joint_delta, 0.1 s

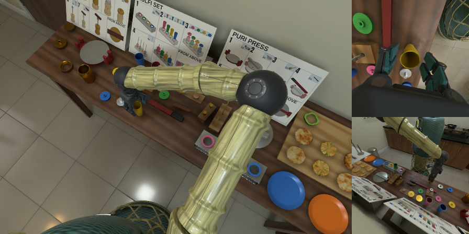R joints 123 30 52 114 -69 -62 18, 655 -71 93, -1 0 -100, -77 64 1, 64. Torso joints 557. Base. Camera 207 -256 1043, 38 1 -93, -1 -100 -1

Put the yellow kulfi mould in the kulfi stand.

R492502503502490500505500 B500500500
